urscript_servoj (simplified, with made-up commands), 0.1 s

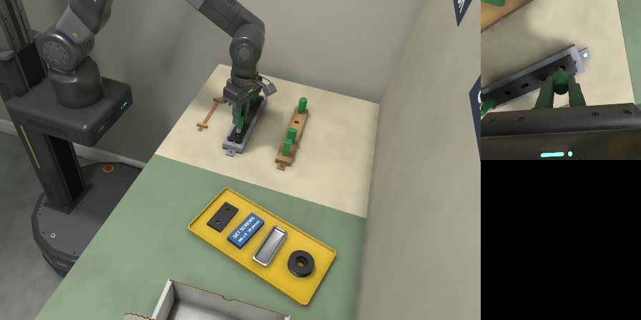R joints -8 41 80 0 59 28, 591 7 92, 0 0 -100, -34 -94 0, 20. Torso joints 460. Base. Camera 810 -792 773, -17 68 -72, 94 32 8
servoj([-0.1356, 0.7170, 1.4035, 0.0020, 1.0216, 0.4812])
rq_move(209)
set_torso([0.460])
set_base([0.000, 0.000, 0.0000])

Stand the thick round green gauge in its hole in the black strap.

servoj([-0.1337, 0.7160, 1.4089, -0.0002, 1.0186, 0.4806])
rq_move(255)
